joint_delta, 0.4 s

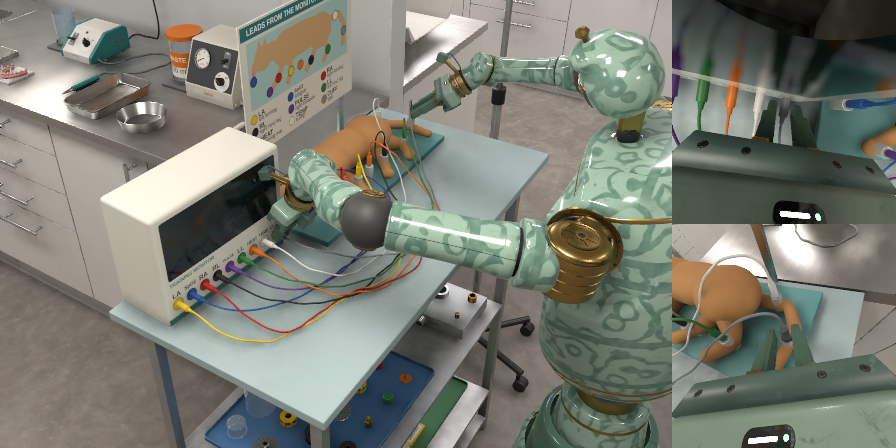R joints 90 56 -94 56 -52 42 -70, 696 -431 75, 71 42 -57, 50 -86 0, 21. L joints 107 25 -114 71 -112 63 -150, 683 177 56, 45 -4 -89, -8 -100 1, 21. Torso joints 311. Base. Camera -141 1184 1003, 46 -67 -58, -83 -55 -2

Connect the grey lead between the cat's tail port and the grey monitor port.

R511522495527492500512500 L514510498526495508511500 B500500500
